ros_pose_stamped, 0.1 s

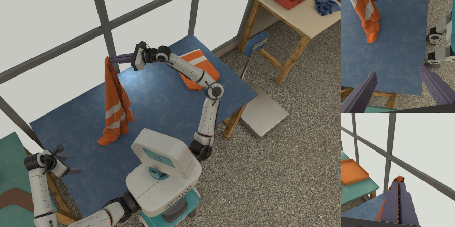R 595 -112 694, 68 65 -33, 69 -72 0, 3. L 363 313 449, 8 -33 -94, -97 -23 0, 90. Base. Camera -229 217 1684, 37 -32 -87, -62 -79 3
right_pose: {position: {x: 0.5951, y: -0.1124, z: 0.6941}, orientation: {x: -0.759, y: -0.302, z: -0.536, w: 0.215}}
right_gripper: {position: 0.0030}
left_pose: {position: {x: 0.3627, y: 0.3127, z: 0.4493}, orientation: {x: 0.774, y: -0.609, z: 0.137, w: 0.107}}
left_gripper: {position: 0.0900}
base: {forward: 0.0000, left: 0.0000, turn_left: 0.000}

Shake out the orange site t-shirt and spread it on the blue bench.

right_pose: {position: {x: 0.5951, y: -0.1127, z: 0.6944}, orientation: {x: -0.758, y: -0.302, z: -0.536, w: 0.215}}
right_gripper: {position: 0.0006}
left_pose: {position: {x: 0.3626, y: 0.3126, z: 0.4494}, orientation: {x: 0.774, y: -0.609, z: 0.137, w: 0.107}}
base: {forward: -0.0002, left: 0.0000, turn_left: 0.000}
